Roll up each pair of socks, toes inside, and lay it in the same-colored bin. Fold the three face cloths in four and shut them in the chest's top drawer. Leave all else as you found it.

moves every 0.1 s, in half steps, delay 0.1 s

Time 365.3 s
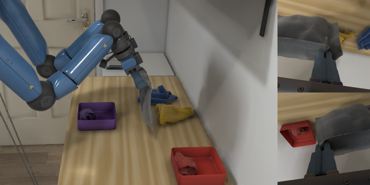C525 R512628545547588506488500599005e430619502 L507628587547588504489501599003e417625581

hold
hold
hold
hold
hold
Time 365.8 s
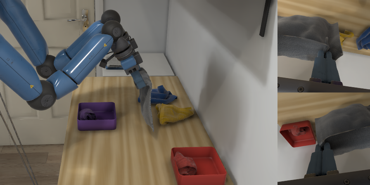C525 R512628546547588505489500599005e430618502 L507628587547588505489501599003e417625580

hold
L500498500
hold
B500503500
B500508500
B499515500
B498521501
B498527501
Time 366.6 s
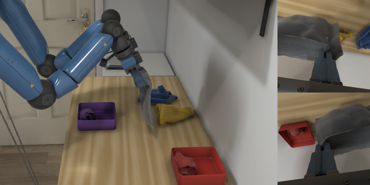C525 R511628550547588506489499599005e429618508 L507628590546588505489500599003e416625586

R497498508 B498532501
B497537500
B497541501
B497544501
B497548501
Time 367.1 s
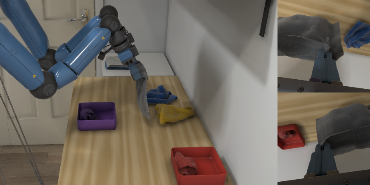C525 R508628568547588506489500599005e426618524 L503628608547588505489500599003e413625602

B496551501
B496554501
B496556501
B496557501
B495557501
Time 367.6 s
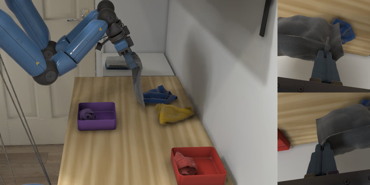C525 R502628601547588506488500599005e420618559 L497628641547588505488501599003e406625638

B496557501
B496557501
B496556501
B496554501
B496551502
